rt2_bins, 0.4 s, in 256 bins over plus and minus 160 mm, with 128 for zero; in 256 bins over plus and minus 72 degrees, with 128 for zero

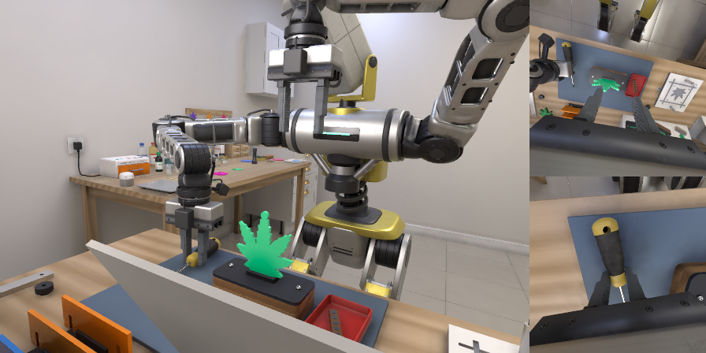R 413 -175 26, 0 0 -100, -22 98 0, 27. L 372 37 307, 0 0 -100, -5 100 0, 52. Base. Camera 839 275 314, -82 -54 -18, -55 83 3

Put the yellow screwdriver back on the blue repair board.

0 128 128 128 128 128 128 122 128 128 128 128 128 128 134 128 128 128
